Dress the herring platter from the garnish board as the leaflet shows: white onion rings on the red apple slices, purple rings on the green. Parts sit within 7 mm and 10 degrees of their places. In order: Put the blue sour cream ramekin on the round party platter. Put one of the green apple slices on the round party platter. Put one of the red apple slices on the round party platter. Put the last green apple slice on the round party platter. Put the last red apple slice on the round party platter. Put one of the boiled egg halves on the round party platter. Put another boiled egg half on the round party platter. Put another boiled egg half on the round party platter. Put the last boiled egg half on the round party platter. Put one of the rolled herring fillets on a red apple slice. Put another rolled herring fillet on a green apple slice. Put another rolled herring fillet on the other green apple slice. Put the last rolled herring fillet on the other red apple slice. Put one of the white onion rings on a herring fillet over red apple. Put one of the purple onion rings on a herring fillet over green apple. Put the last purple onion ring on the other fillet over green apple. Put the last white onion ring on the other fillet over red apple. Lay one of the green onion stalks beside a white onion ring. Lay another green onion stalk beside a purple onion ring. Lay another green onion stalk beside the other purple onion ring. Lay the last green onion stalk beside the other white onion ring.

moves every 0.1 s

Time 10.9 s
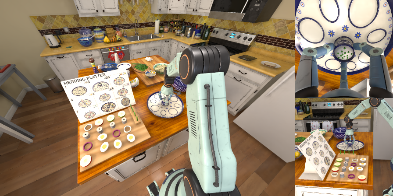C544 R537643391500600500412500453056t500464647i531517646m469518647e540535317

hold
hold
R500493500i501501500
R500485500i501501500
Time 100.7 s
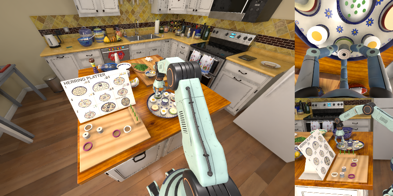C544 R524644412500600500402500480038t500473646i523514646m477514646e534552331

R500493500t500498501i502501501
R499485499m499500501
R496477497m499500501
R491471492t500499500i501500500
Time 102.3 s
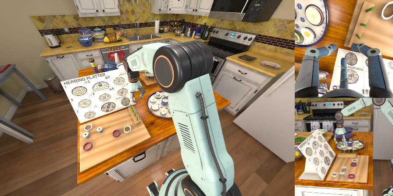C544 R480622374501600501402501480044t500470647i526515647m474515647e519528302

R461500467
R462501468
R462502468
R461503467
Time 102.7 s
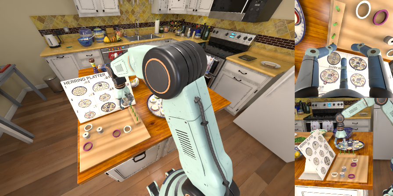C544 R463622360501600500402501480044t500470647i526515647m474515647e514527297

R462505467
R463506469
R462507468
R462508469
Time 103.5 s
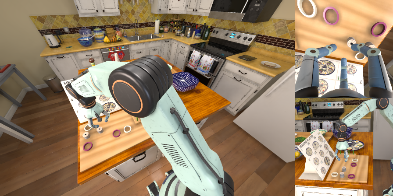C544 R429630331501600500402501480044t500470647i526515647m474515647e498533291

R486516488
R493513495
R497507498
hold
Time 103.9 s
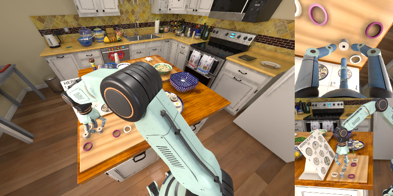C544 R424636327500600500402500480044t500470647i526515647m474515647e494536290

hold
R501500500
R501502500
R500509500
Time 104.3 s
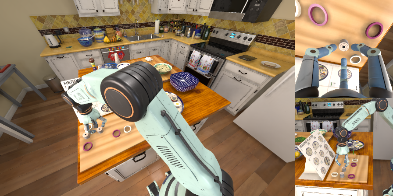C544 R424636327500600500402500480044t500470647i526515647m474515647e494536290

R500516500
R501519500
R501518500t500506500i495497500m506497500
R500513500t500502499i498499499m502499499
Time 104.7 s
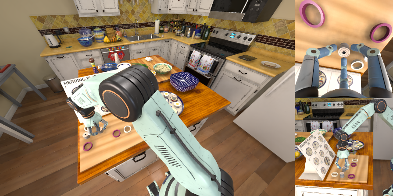C544 R425644327500600500402500480039t500473647i524514647m476514647e492538292

R500508500t500504499i494496498m506496498
R500504500t500504500i496497500m504498500
Rt500503501i497498501
Rt500503501i500500501m503499501
Rt500501499i497499499m502499499
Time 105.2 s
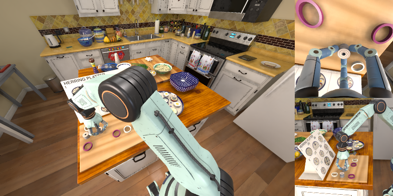C544 R424646327500600500402500480031t500476647i521512647m480512647e491539292

Rt500503498i495497497m505497497
Rt500502499i496498498m503498498
R500499500t500504499i495497498m505497498
R502493501
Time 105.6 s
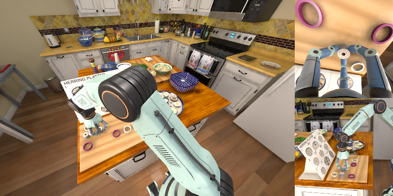C544 R425645327500600500402500480030t500476646i520511646m480511646e491539292

R505485502
R514480504t500504499
R524477508
R536477512i495497498
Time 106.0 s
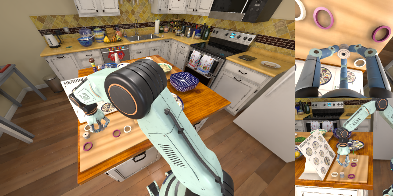C544 R431637329500600500402500480029t500477646i520511646m481511646e498534291

R544480515
R548484516m506497498
R549487516
R549490517
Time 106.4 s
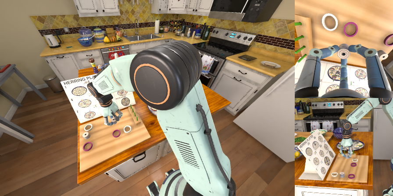C544 R451630336499600500402499480029t500477646i520511646m481511646e511525289

R551491517
R552493517
R551495517
R550496517
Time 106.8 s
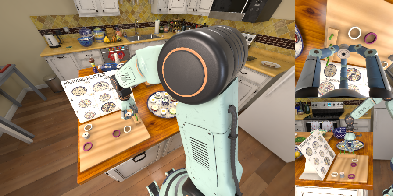C544 R474627343499600500402499480029t500477646i520511646m481511646e523520287

R550497517
R550498517
R550499517
R550501517
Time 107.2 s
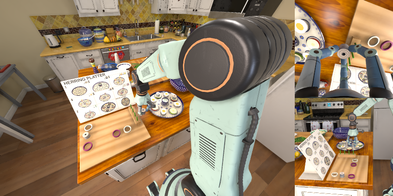C544 R496626351499600500402499480029t500477646i520511646m481511646e531517286

R551502517
R551502517
R550503517
R550506517
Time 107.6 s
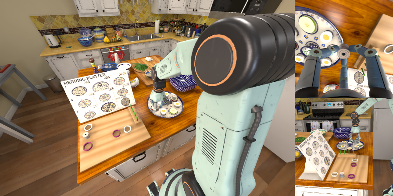C544 R519627358499600500402499480029t500477646i520511646m481511646e536517287

R549507517
R550510517
R548512517500500500500
R541515515
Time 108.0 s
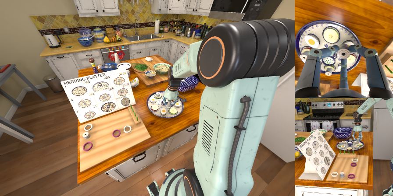C544 R541631366499600500402499480029t500477646i520511646m481511646e541519294

R531516511
R519515507
R509513503
R503508501
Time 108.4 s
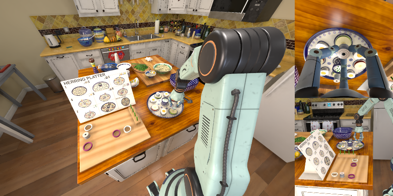C544 R550638369499600500402499480029t500477646i520511646m481511646e544522300

Rt500505498m505498498
hold
hold
R500505500
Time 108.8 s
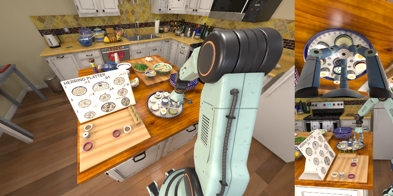C544 R551638369500600500402500480029t500477646i520511646m481511646e544523301

R499510500
R499511500
R500509500
R500507500
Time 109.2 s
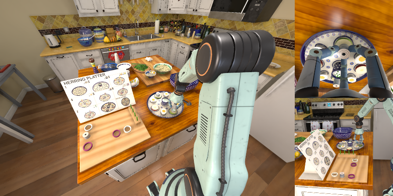C544 R550642369500600500402500480029t500477646i520511646m481511646e544524303

R500505500t500503499i496497499m504497499
R500503500t500501500i499499500m501499500
Rt500499500i501501500m499501500
Rt500497500i503502500m497502500
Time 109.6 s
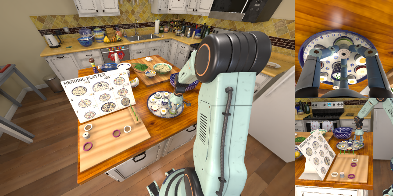C544 R550644369500600500402500480031t500477647i521512646m480512647e544525304

Rt500495500i504502500m496502500
hold
Rt500497500i502501500m497502500
R500499500m498501500
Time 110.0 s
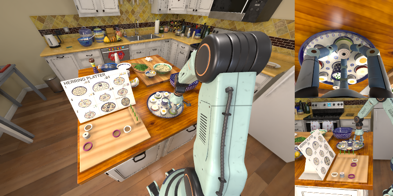C544 R551644369500600500402500480040t500472647i524514646m476514647e544525304

R500493500t500499500i501501500
R499485500
R495475498i501501500
R489469496t500499500m499500500
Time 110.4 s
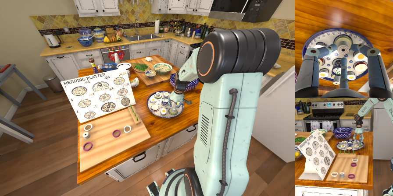C544 R550638369500600500402500480042t500471647i525514647m475514647e544522300

R476469491
R462473487
R455480485
R452485483
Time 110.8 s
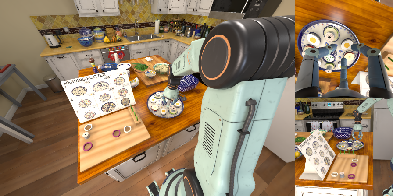C544 R535626364500600501402500480043t500470647i526515647m474514647e540517289

R451490482
R451494483
R450496483
R448497482
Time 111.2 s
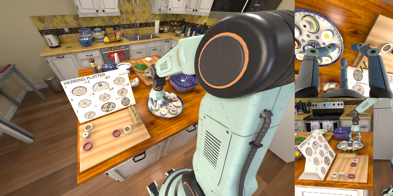C544 R516622357500600500402500480043t500470647i526515647m474514647e535516284

R449499482500499500500
R450500482
R450501483
R449502483
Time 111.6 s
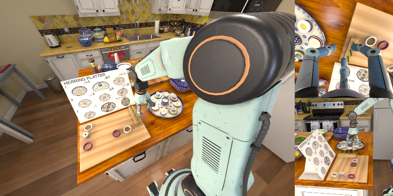C544 R490622348501600501402501479043t500470647i526515647m474515647e530516283

R449503483
R449504482
R449505482
R449505482
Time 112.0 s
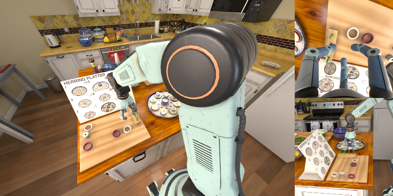C544 R471623341501600500402501479043t500470647i526515647m474515647e522519285

R449506483
R449507483
R449507483
R451508483500500501500
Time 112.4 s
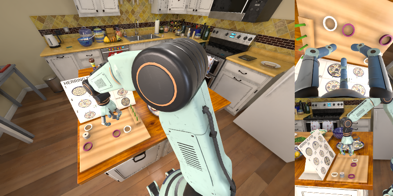C544 R448625333501600500402501479043t500470647i526515647m474515647e509525288

R450509483
R450509483
R450510482
R452512483
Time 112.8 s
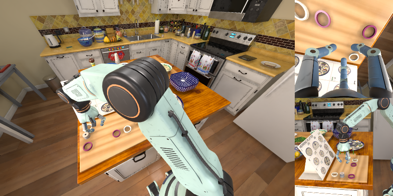C544 R423629324501600500402501480043t500470647i526515647m474515647e495534288

R458512486
R466511488
R477510492
R486508495
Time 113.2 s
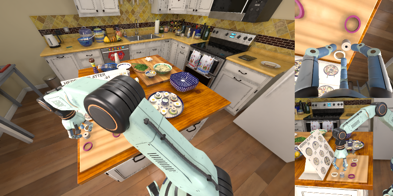C544 R409634319501600500402501479043t500470647i526515647m474515647e484544288

R494505498
hold
hold
hold
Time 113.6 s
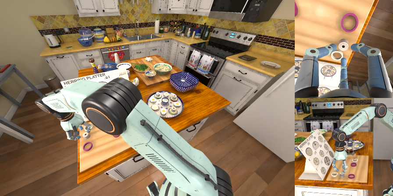C544 R406636318500600500402500479043t500470647i526515647m474515647e483545288

R501509500
R501517500
R501519501
R501517501t500506500i495497500m505497500
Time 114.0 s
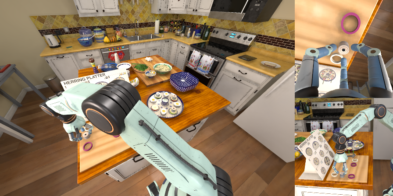C544 R407641318500600500402500479043t500470647i526515647m474515647e482546288

R500513500t500502500i498499500m502499500
R500508500t500504499i494497498m506497498
R500504500t500505500i496498500m505498500
Rt500504500m504498500
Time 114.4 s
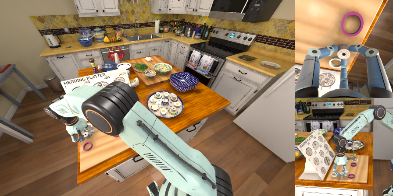C544 R407646318500600500402500479032t500475646i520512646m479512646e481548289

Rt500504501i498498501m500500501
Rt500501499i498499499m502499499
Rt500503498i495497497m506497497
Rt500502498i497498498m504498498
R500499500t500502499
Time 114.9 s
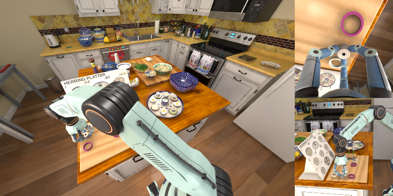C544 R407646318500600500402500479030t500477646i520511646m481511646e481548289

R503494502
R508489504i497499499
R517486509
R525484514
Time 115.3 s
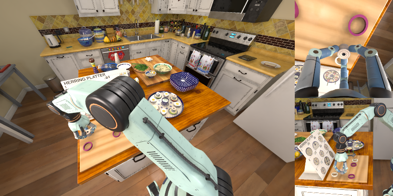C544 R412641321500600500402500479030t500477646i520511646m481511646e484544289

R533484518
R540484521
R542486522
R542488523t500503499i496498499m503498499
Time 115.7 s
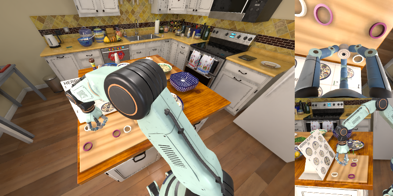C544 R429634330499600500402499479030t500477646i520511646m481511646e496535291

R543489524m504497498
R543489523i496498498
R543491523
R543492523m504498499
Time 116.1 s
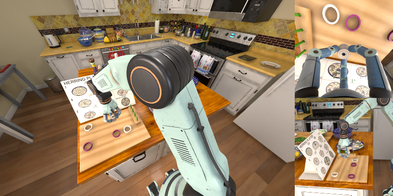C544 R449630341499600500402499479029t500477646i519511646m481511646e508528292

R543493524
R542494524
R543495524
R544495523
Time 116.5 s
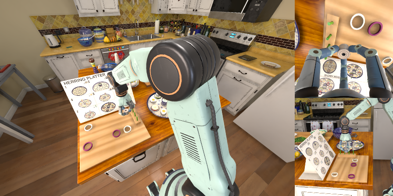C544 R465628350499600500402499479029t500477646i519511646m481511646e517524293

R544496523
R543497524
R543499524
R543500524
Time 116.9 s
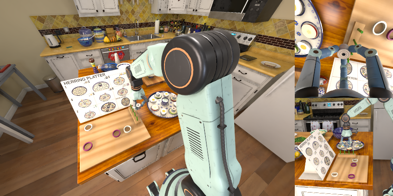C544 R487626362499600500402499479029t500477646i519511646m481511646e524523295

R544502524
R543505523
R543509523
R541512523
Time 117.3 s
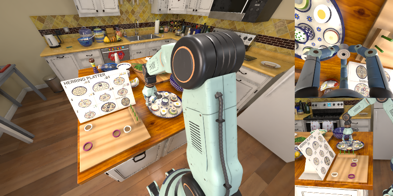C544 R507629373500600500402500479029t500477646i519511646m481511646e530524299

R532516518
R523520513
R513518507
R506514503
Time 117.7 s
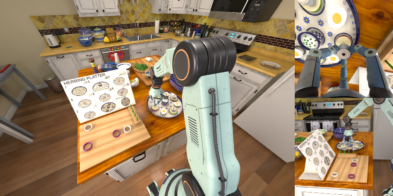C544 R515636378500600500402500479029t500477646i519511646m480511646e532527306

R502508501
hold
hold
hold
R500505499
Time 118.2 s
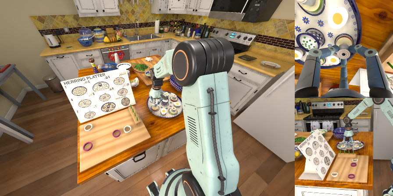C544 R516638378500600501402500479029t500477646i519511646m480511646e532528307

R501510498
R501511498
R500509499
R500507500
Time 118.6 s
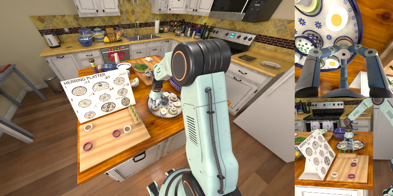C544 R516643377500600500402500479029t500477646i519511646m480511646e531529308

R500505500t500502499i498498499
R500503500t500501500i499499500m501499500
Rt500499500i501501500m499501500
Rt500497500i503502500m497502500
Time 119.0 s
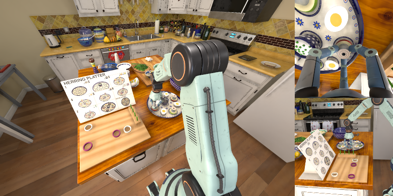C544 R516644377500600501402500479031t500476646i520512646m480511646e531530309

Rt500496500i503502500m496502500
Rm496502500
Rt500498500i502501500m497502500
R500499500t500498500i502501500
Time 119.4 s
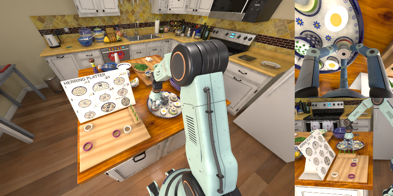C544 R516644377500600501402500479039t500472646i523513646m476514646e531530309

R500494500
R500486500i502501500
R498477498
R495470495t500494500i506504500m494504500
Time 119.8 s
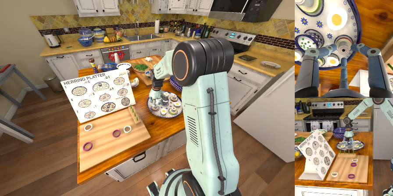C544 R516640377500600501402500479042t500471646i525514646m475514646e532527306

R486468486t500492500i507504500m493504500
R477470478
R471477472
R468485469
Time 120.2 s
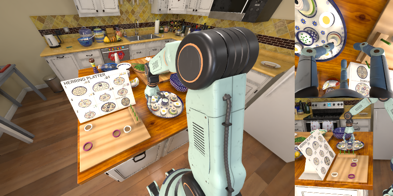C544 R507625368500600501402500479057t500463646i532518646m469518646e531521295

R467491468
R466495467
R465499466
R466502466
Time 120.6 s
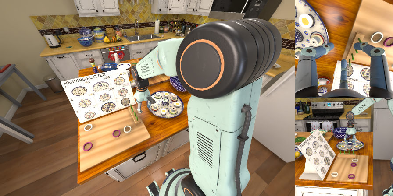C544 R492623353501600501402501480058t500463646i532519646m468518646e529518287

R465506466
R466509467
R468514468
R470518471
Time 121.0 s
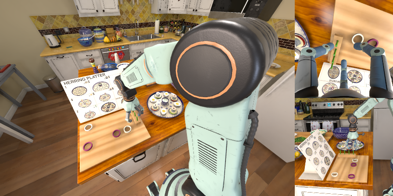C544 R477627338501600501402501480058t500463646i532519646m468518646e525518283

R475521476
R482522482
R490519490
R496514496
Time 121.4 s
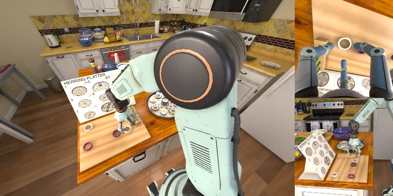C544 R468635330501600501402501480058t500463646i532519646m468518646e520520285

R499507499
hold
hold
hold
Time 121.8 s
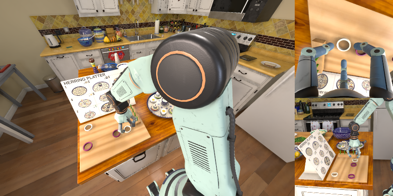C544 R468638330500600500402500480058t500463646i532519646m468518646e519520286

R500509500
R500518500
R500519501
R500517500t500505500i496498500m505497500
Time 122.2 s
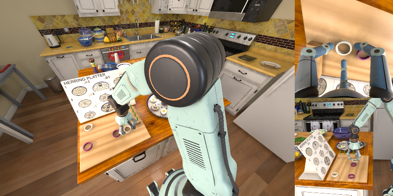C544 R468645330500600500402500480058t500463646i532518646m468518646e516522288

R500513500t500501500i499499500m502499500
R500508500t500504499i495497499m506497498
Rt500504500i497498500m504498500
R500501500i497498501
